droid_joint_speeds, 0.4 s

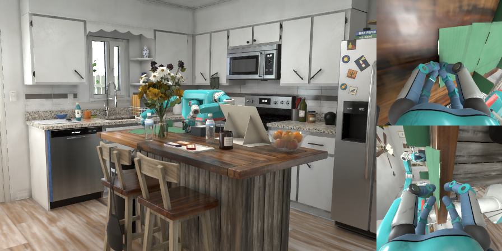R joints 31 62 -45 75 -27 71 -60, 446 -284 937, 2 98 -22, -71 -14 -69, 24, tips 0 -19 123, 21 0 123, 0 18 123, -19 0 123. L joints 54 70 -58 94 -71 68 -19, 465 290 948, -1 -50 -87, 68 -64 35, 4, tips 0 9 123, 6 0 123, 0 -8 124, -6 0 121. Torso joints 488. Base. Camera 2311 2411 1340, -65 -75 -12, -75 66 0

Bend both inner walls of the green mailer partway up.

[0.00, -0.03, 0.00, -0.03, 0.01, 0.02, -0.02, 0.81, 0.000, 0.000, 0.000, -0.003, 0.000, 0.000, 0.000, 0.000, 0.000, 0.000, 0.000, 0.000, 0.00, 0.00, 0.00, 0.01, -0.01, -0.01, 0.01, 1.00, 0.000, 0.000, 0.000, 0.000, 0.000, 0.000, 0.000, 0.000, 0.000, 0.000, 0.000, 0.000, 0.000, 0.000, 0.000, 0.000]
